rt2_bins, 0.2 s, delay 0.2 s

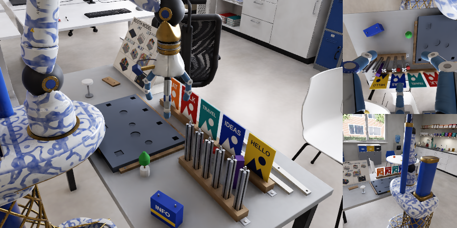R 335 -239 295, 0 0 -100, 54 84 0, 106, tips 0 -63 147, 52 30 147, -52 30 147. Base. Camera -68 -880 735, 46 71 -54, 84 -54 2

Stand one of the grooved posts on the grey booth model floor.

0 144 131 114 128 128 88 114 128 132 128 123 125 128 133 125 128 128 128 128
